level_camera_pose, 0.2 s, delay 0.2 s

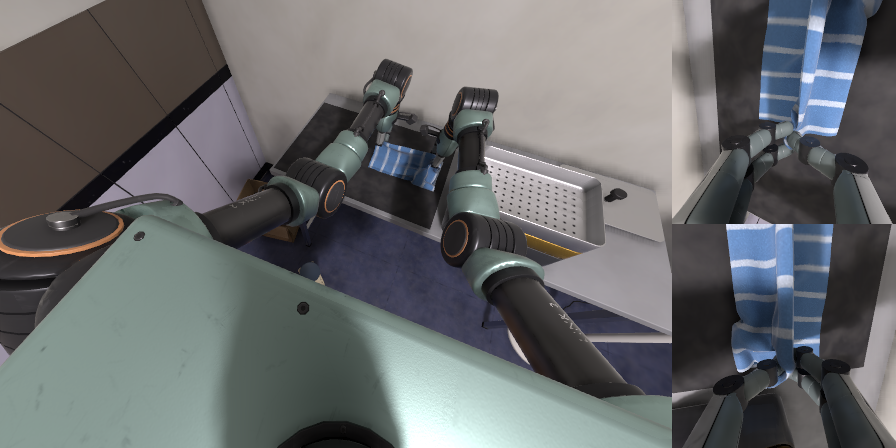R 314 549 506, 6 97 23, 37 -24 90, 0, tips 0 -4 144, 12 3 146, -12 5 148. L 155 531 592, 11 95 29, -35 31 -88, 0, tips 0 11 143, 12 1 145, -12 5 144. Base. Camera 1426, 0 89 45, 100 0 0
R578637377506597523537476590000t500500500i500500500m500500500 L539633398511595529465531412000t500500500i500500500m500500500 B500500500

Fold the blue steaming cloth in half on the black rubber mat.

R580642381508595530536469588000t500526483i500480488m500476486 L541640404517589541467545417000t500480488i500519489m500515490
